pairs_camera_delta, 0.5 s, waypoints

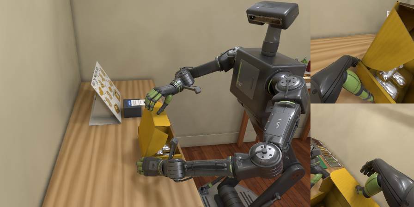R 0 30 1014, -49 87 2, -59 -32 -74, 43, tips 14 19 124, 21 78 125, 3 78 125, -13 78 122, -28 80 109. L -7 266 1022, 9 30 95, 99 10 -13, 96, tips 15 12 123, 21 -106 124, 4 -107 125, -13 -107 122, -28 -104 102. Base. Camera 1565, 2 -88 -47

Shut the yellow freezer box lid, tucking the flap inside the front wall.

R: position x=+39 y=+38 z=+27 rotation rx=+0.1 ry=+0.1 rz=-0.1 grip=+8 thumb thumb_x=+1 thumb_y=-7 thumb_z=+1 index index_x=+0 index_y=+0 index_z=-1 middle middle_x=+0 middle_y=+0 middle_z=+0 ring ring_x=+0 ring_y=+1 ring_z=+0 little little_x=+0 little_y=+0 little_z=+0 | L: position x=+0 y=+0 z=+0 thumb thumb_x=+0 thumb_y=+0 thumb_z=+0 index index_x=+0 index_y=+0 index_z=+0 middle middle_x=+0 middle_y=+1 middle_z=+0 ring ring_x=+0 ring_y=-1 ring_z=+0 little little_x=+0 little_y=+0 little_z=+0 | base forward=+0 left=+0 turn_left=+0.0
